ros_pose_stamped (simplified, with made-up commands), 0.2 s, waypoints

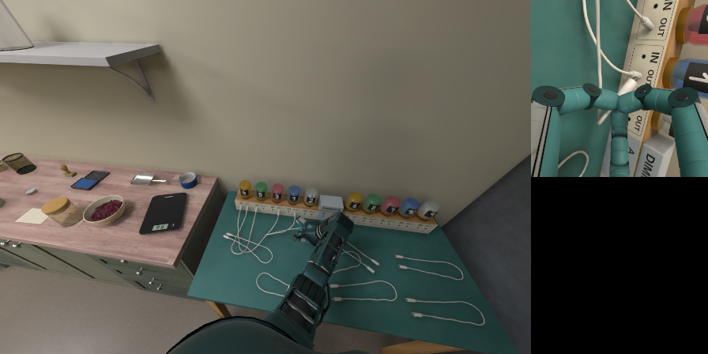R 467 -363 75, 77 -3 -64, 49 -62 62, 1, tips 0 -10 137, 5 3 135, -9 5 137. Base. Head -23 43. Camera 106 -32 801, 68 -28 -68, -39 -92 0
pose: {position: {x: 0.4668, y: -0.3626, z: 0.0749}, orientation: {x: 0.816, y: 0.391, z: 0.376, w: 0.197}}
gripper: {position: 0.0006}
thumb: {thumb_x: 0.0000, thumb_y: -0.0098, thumb_z: 0.1372}
index: {index_x: 0.0046, index_y: 0.0027, index_z: 0.1346}
middle: {middle_x: -0.0092, middle_y: 0.0053, middle_z: 0.1371}
base: {forward: 0.0000, left: 0.0000, turn_left: 0.000}
head: {pan: -0.398, tilt: 0.748}

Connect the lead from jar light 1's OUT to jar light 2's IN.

pose: {position: {x: 0.4717, y: -0.3724, z: 0.0738}, orientation: {x: 0.851, y: 0.313, z: 0.372, w: 0.198}}
gripper: {position: 0.0052}
thumb: {thumb_x: 0.0000, thumb_y: 0.0072, thumb_z: 0.1238}
index: {index_x: -0.0122, index_y: -0.0072, index_z: 0.1182}
middle: {middle_x: 0.0107, middle_y: -0.0056, middle_z: 0.1177}
base: {forward: -0.0001, left: 0.0000, turn_left: 0.000}
